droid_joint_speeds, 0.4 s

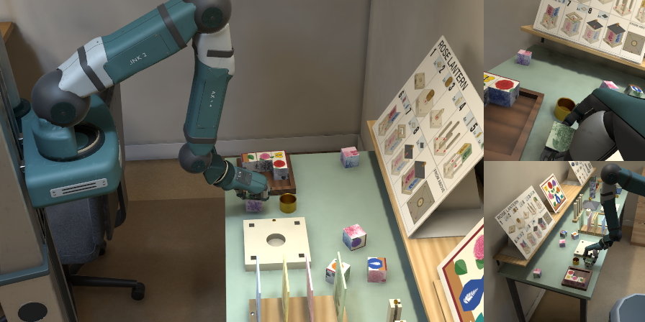R joints 0 59 136 -58 36, 462 30 41, 19 35 -92, 88 -47 0, 23, tips 15 19 124, 16 70 126, 7 44 69. Torso joints 752. Base. Camera 107 -1202 1129, 20 77 -60, 96 -29 -4

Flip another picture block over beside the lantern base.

[-0.06, -0.08, -0.11, 0.37, -0.70, 0.92, 0.000, 0.000, 0.000, 0.000, 0.000, 0.000, 0.000, 0.000, 0.000, 0.000, 0.000, 0.000, 0.000]
